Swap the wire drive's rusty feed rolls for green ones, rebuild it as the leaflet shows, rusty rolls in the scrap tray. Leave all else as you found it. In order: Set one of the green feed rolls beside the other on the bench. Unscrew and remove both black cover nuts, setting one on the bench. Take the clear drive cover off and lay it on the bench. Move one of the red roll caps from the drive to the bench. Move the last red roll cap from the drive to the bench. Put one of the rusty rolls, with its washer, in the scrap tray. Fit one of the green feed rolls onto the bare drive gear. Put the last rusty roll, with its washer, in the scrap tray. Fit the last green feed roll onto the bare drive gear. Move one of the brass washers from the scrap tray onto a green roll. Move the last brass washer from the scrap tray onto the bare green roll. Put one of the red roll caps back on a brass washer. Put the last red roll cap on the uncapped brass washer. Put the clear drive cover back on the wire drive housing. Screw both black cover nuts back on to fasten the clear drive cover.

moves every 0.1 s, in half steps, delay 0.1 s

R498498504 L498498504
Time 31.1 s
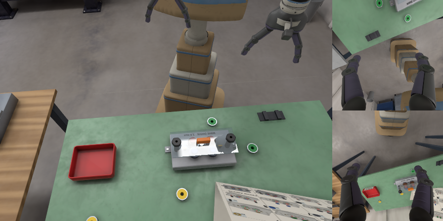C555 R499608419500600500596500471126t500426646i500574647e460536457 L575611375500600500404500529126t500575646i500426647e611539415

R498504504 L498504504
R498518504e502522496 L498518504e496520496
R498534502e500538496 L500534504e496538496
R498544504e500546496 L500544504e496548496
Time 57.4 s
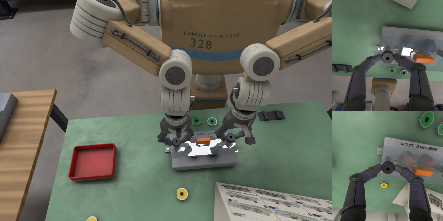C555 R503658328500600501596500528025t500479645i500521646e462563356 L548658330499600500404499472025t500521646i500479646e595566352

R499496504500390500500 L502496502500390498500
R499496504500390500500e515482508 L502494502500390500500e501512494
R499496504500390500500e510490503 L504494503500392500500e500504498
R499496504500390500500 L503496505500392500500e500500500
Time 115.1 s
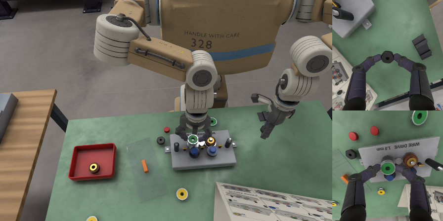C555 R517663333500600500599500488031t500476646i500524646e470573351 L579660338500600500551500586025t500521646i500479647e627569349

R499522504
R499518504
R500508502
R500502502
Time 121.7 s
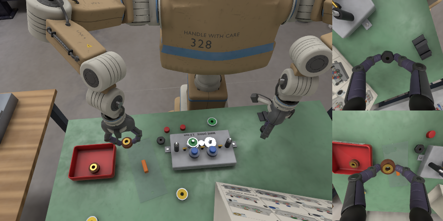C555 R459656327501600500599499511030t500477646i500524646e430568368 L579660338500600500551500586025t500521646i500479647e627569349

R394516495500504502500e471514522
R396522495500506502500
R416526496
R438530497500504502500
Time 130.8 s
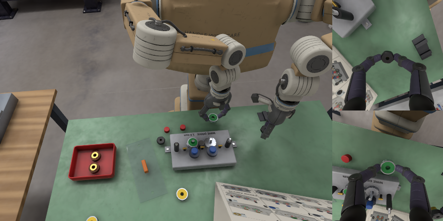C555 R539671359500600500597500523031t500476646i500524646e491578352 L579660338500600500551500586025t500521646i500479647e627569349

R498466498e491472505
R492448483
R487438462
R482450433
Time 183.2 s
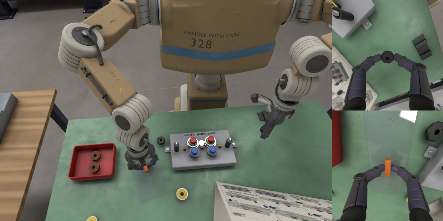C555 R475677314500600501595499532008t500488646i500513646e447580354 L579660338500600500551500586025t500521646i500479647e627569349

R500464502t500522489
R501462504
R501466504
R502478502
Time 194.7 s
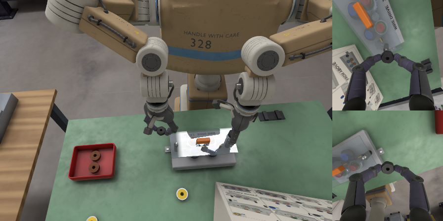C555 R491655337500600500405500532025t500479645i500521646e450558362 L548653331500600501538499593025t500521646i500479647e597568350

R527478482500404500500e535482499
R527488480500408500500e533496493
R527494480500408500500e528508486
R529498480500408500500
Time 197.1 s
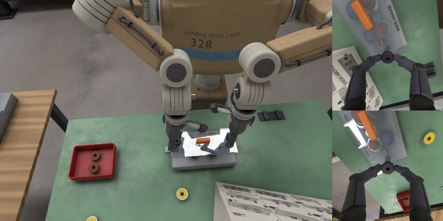C555 R503657328500600500462500407025t500479645i500521646e466557359 L548657330500600500537500593025t500521646i500479646e596571349

hold
R502498502500544500500 L502500502500544500500e493488507
R502498502500588500500 L502500502500590500500
R502498502500606500500 L501500504500608500500
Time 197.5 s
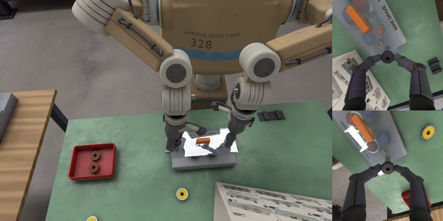C555 R503658328500600500444500417025t500479645i500521646e466557358 L548657330500600500556500583025t500521646i500480646e596570350

R502498502500610500500 L501500504500610500500
R502498502500610500500 L502498502500610500500e490478513
R502498502500610500500 L502500502500610500500
R500498502500608500500e499516492 L501500504500606500500
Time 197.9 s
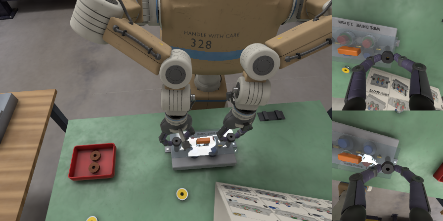C555 R503658328500600500401500484025t500479645i500521646e463562357 L548657330500600500599500516025t500521646i500480646e594565352

R500498502500608502500 L503498505500606500500
R500498502500610502500 L504500503500610500500
R500498502500606500500 L502500502500608500500
R499498504500606500500 L504498503500608500500e496500501
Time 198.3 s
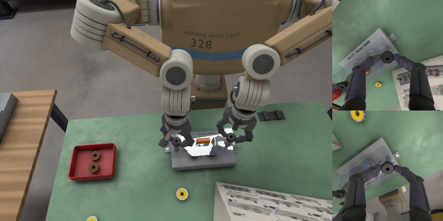C555 R503658328500600500420500560025t500479645i500521646e461565355 L548657330500600500580500440025t500521646i500479646e593561355

R499498504500608500500 L504500503500606500500
R499498504500610502500e499512496 L504500503500608500500e500504498
R499498504500608502500e504500499 L504498503498608500500e501508494
R499498504500608500500 L504500503500608500500
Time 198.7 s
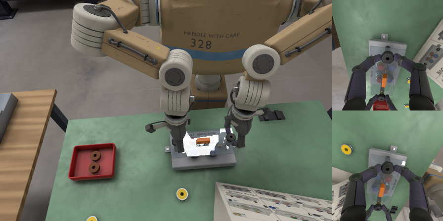C555 R503658328500600500487500599025t500479646i500521646e459568354 L548657330500600500513500401025t500521646i500479646e592560356

R499498504500608500500e502502498 L504500503500608500500e496502499
R499498504500610500500e506500499 L502500502500610500500e500506498
R501498504500608500500 L502500502500608500500e501508496
R501498504500606500500e504502499 L502500502500608500500
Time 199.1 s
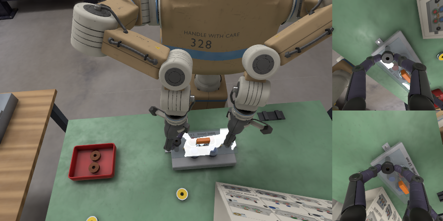C555 R503658328500600500563500577025t500479646i500521646e459568354 L548658330500600501437500422025t500521646i500479646e592560355

R499498504502606500500 L502500502498608500500e498502500
R501498504502608500500e506496501 L504498503498608502500e503508494
R501498504500608500500 L502500502500606502500e503506496
R501498504500608502500e502504498 L502500502500608500500e496504497
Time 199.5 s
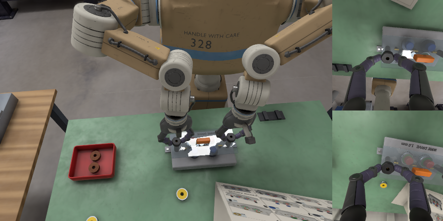C555 R503658328500600500600500509025t500479646i500521646e460568354 L548658330500600500400500491025t500521646i500479646e592560356

R501498504500610500500e504500499 L502498502500610500500e496504497
R501498504500610500500 L502500502500610500500e496504499
R501498504500602500500t500512496i500482494e504500501 L502500502500602500500t500488496i500518494e498506498
R501498504500564500500t500504499i500494498 L502498502500564500500t500496499i500506499
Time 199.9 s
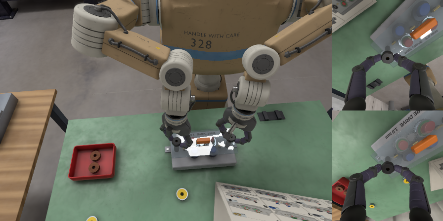C555 R503658328500600500576500434025t500479646i500521646e459569354 L548658330500600500424500565025t500521646i500480646e592560356

R503498505500514500500t500499500i500501500 L502498502500514500500t500501500i500499500
R501498504500458500500t500497500i500503500 L502500502500458500500t500503500i500497500
R502498502500414500500t500495500i500504500e512486504 L502500502500414500500t500504500i500495500
R502496502500396500500 L502498502500396500500
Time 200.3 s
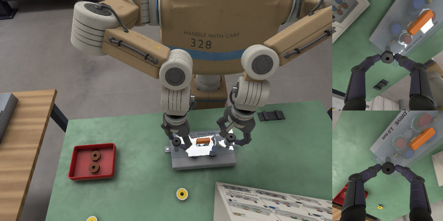C555 R503658328500600500578500438031t500477646i500524647e460568354 L548658330500600501422500562030t500524646i500477647e592561355

R502496502500392500500 L502496502500392500500
R502496502500390500500e513482506 L502496502498392500500t500501500
R502496502500392500500t500499500 L502498502498392500500t500501500i500499500
R502496502500390500500t500499500 L502498502500390500500
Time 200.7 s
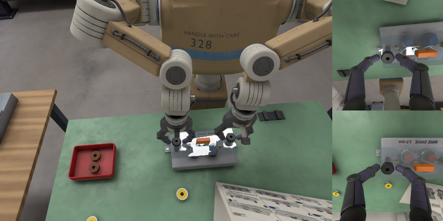C555 R503658328500600500599500513036t500474646i500526646e462564356 L548658330500600500401500488036t500527646i500474647e595566352

R502498502500392500500e513484506 L502498502500392500500
R502498502500394500500 L501498504500394500500e499516494
R500496502500392500500 L501498504500392500500e496508497
R500496502500392500500e504498501 L502498502500392500500e494500501
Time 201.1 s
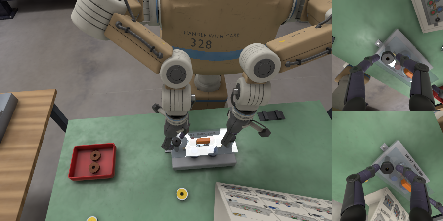C555 R503658328500600501559500580037t500473646i500526646e464560357 L548658330500600500441500420037t500527646i500473647e596570350

R502496502500392500500e499508496 L500496502500392500500
R502498502500394500500 L502496502500392500500e496504499
R500498502500392500500e500504498 L502498502500390500500e496498501
R499496504500390500500 L502498502500392500500e496500501
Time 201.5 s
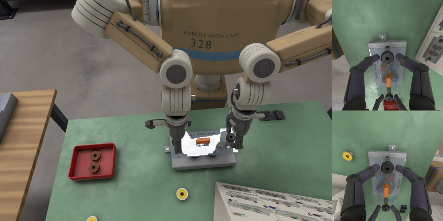C555 R503658328500600501483499599037t500473646i500526646e465559358 L548658330500600500518500402037t500527646i500473647e596570350

R502496502500394500500e502500500 L501496504500394500500e496500501
R502496502500390500500e500504498 L502496502500390500500e498502500
R502498502500392500500 L502498502500392500500e498502500
R500498502500392500500e500504498 L502498502500392500500e498502500
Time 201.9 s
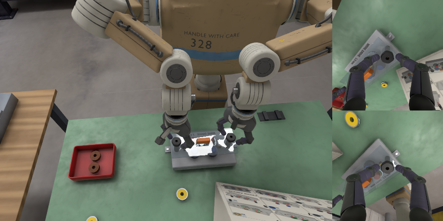C555 R503657328500600501417499556037t500473646i500526646e465559358 L548657330500600500583500444037t500527646i500473647e596570350

R502496502500394500500 L501498504500394500500e498506498
R502496502500390498500e499506496 L501498504500390500500e498502500
R502496502500390498500 L502498502500390500500e498502500
R500498502500394500500e498506498 L502496502500394500500e500502500
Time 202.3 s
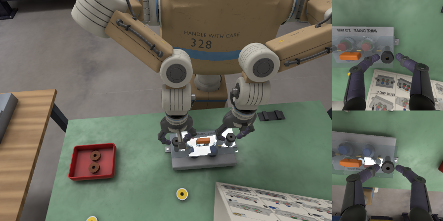C555 R503657328500600501402500480037t500473646i500526646e465558358 L548658330500600500598500520037t500527646i500473647e596570350

R500498502498392500500t500504500i500495500 L502496502500392500500t500495500i500505500e502504498
R502498502500392500500 L502498502500392500500e500504498
R502496502500398500500t500504500 L502498502500398500500t500495500i500506500
R502496502500438500500t500504500i500499500 L501498504500438500500t500498500i500506500
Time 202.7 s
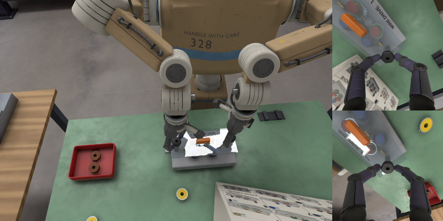C555 R503657328500600501447500415030t500476646i500523647e466557358 L548657330500600500553500585030t500523646i500477647e596570350

Rt500504500 Lt500497499i500505498
R500498502500496500500t500501500i500499500 Lt500491497i500514495
Rt500506498i500489497 Lt500485494i500522490
Rt500512495i500480493 Lt500484494i500524490
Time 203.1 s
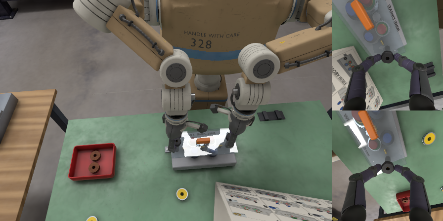C555 R503657328500600501464500407029t500478646i500523647e467556359 L548658330500600500537499593026t500522646i500479647e596572349

Rt500516494i500475490 Lt500484494i500524490
Ri500477491 L502496502
Rt500516494i500477491
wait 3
L502494502
hold
hold
R501496504500546500500 L502496502500544502500
R501496504500590500500 L502496502500588502500e497478510
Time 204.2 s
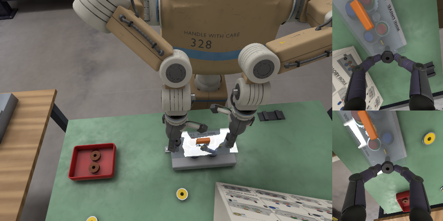C555 R503657328500600501460500409025t500479646i500521646e467556359 L548658330500600501541499591025t500521645i500479646e596572349

R502498502500606500500 L502496502498606500500
R501498504500606500500 L502496502498606500500
R501496504500608500500 L502496502500608500500
R502498502500610502500 L502496502500610500500
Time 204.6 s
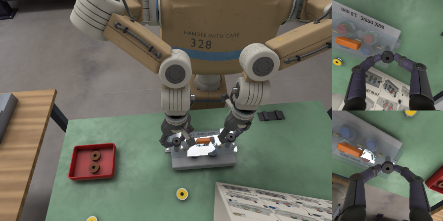C555 R503657328500600501407501464025t500479646i500521646e464560357 L548658330500600500593500536025t500521645i500479646e595567351

R501498504500608502500 L502494502500608500500e490478515
R501496504500608500500 L502496502500608500500
R499498504500610500500 L502496502500610500500
R499498504500608502500e497514493 L502494502500608500500
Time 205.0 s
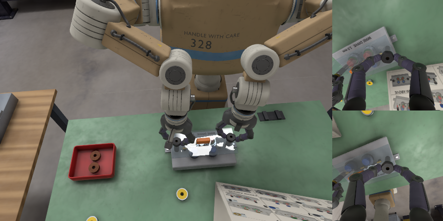C555 R503657328500600501409500542025t500479646i500521646e461564356 L548658330500600500591500458025t500521645i500479646e593563354

R501496504500608502500 L504496503500608500500e495492505
R501496504500608500500 L502496502500608502500e500502498
R502498502500608500500 L502496502500608500500e500504498
R502498502500610500500e503508496 L502496502500610500500
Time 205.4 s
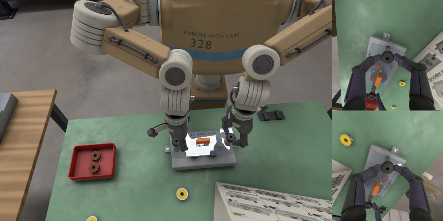C555 R503657328500600500468500595025t500479646i500520646e460567354 L548658330500600500532500405025t500521645i500479646e592560355

R501496504500608502500 L504496503500608500500e498500500
R501496504500608500500e504500499 L504496503500608502500e503508494
R502498502500608500500e504500501 L502496502500608500500e500504498
R501496504500610500500 L502494502498610500500e498500502
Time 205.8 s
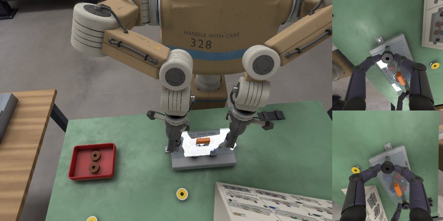C555 R503658328500600500545500589025t500479646i500520646e460568354 L548658330500600501455500411025t500521645i500479646e592560355

R501496504500610500500e504502499 L502496502500610500500e500502498
R502498502500606500500 L504496503500606500500e501506496
R502498502500608500500e504500499 L504496503500608502500
R501496504500610500500e504500501 L502496502500610500500e498500500
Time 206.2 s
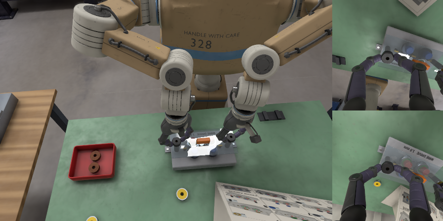C555 R503658328500600500596500528025t500479646i500520646e460568354 L548658330500600500404500472025t500521645i500479646e592561355

R501496504500608500500e502502498 L502496502500608500500e498506498
R502498502500608500500e504502501 L502496502500608500500e500504498
R502496502500608500500 L504496503500608500500e500502500
R501496504500602500500t500513496i500482494e504498501 L502496502500602500500t500488496i500518494
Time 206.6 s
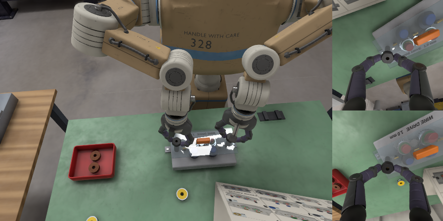C555 R503658328500600500587500451025t500479646i500520646e460568354 L548658330500600500413500549025t500521645i500479646e592560356

R501498504500562500500t500504499i500494499 L502496502500562500500t500496499i500506498e498500500
R501496504500516500500t500499500i500501500 L502494502500516502500t500501500i500499500
R502498502500460500500t500496500i500503500 L502496502500458502500t500503500i500497500
R502498502500414500500t500495500i500504500e509486505 L502496502500414500500t500504500i500496500
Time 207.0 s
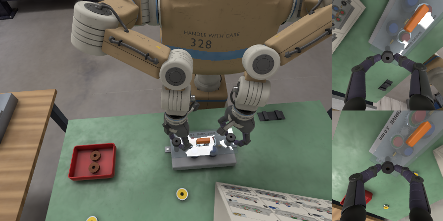C555 R503658328500600500566500425028t500478646i500523647e460567354 L548658330500600500433499575028t500523646i500478647e592560355

R502496502500394500500 L502498502500394500500
R500496502500392500500 L504498503500392500500
R502498502500392500500i500502500 L502498502500392498500t500501500i500498500
R502498502500392500500t500499500e513482506 L502498502500394498500t500501500
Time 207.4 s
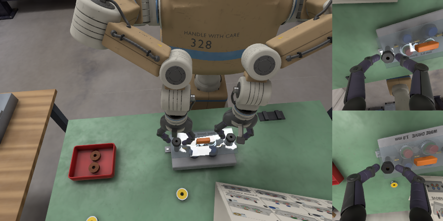C555 R503658328500600500600500493036t500473646i500526647e461564355 L548657330499600500400499507035t500526646i500474647e595564353

R500496502500392500500 L501498504500392500500
R500496502500392500500 L501498504500392500500t500501500
R501498504500394500500 L502498502500394500500
R502498502500392500500 L502498502500392500500e496508497
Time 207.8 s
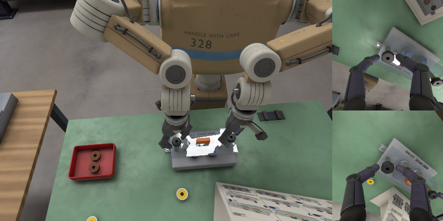C555 R503658328500600501574500567038t500473646i500527647e463561357 L548658330499600500426500433037t500527646i500473647e596569350

R502496502500392500500e508494501 L502498502500394498500e493498505
R502496502500394500500e502502498 L501498504500394498500e494500501
R500498502500394500500 L499498504500392500500e496500501
R502498502500394500500e500504498 L500498502500392500500
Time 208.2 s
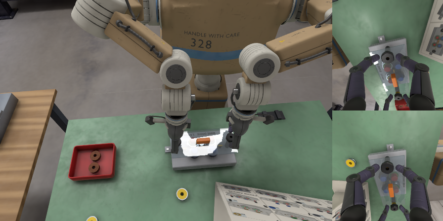C555 R503658328500600501503499600038t500473646i500527647e465559358 L548658330500600500497500400038t500527646i500473647e596570350

R501496504500392500500 L502496502500392500500e498502500
R500496502500392500500e498504498 L502496502500392500500e498498502
R502496502498392500500 L502498502500392500500e498502500
R502498502500392500500e499506496 L502498502500392500500e498502500
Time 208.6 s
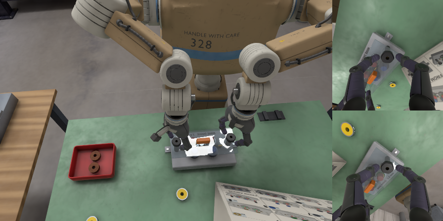C555 R503658328500600501430499572038t500473646i500527647e465559358 L548657330500600500570500429038t500527646i500473647e596570350

R502498502500392500500 L502498502500394500500e498502500
R500498502500394500500e498506498 L502498502500394500500e498502500
R500496502500394500500 L501496504500394500500e498498502
R500498502500392500500e498504498 L501496504500392500500
